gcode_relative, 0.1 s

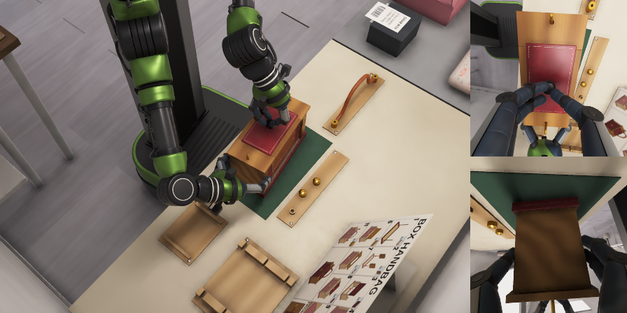R 415 -311 873, 0 81 -59, -100 0 0, 94, tips 0 -55 146, 12 56 147, -12 56 147. L 418 -209 970, -2 1 -100, 100 -5 -2, 4, tips 0 11 146, 12 -10 146, -12 -10 146. Base. Camera 763 -846 2039, -29 41 -86, 85 52 -4

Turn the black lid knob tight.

T1 G91 G1 X0.0 Y0.0 Z0.0 A0.0 B0.0 C0.0 S79.8
T2 G91 G1 X-0.1 Y-0.6 Z0.6 A0.1 B0.0 C-9.7 S4.3
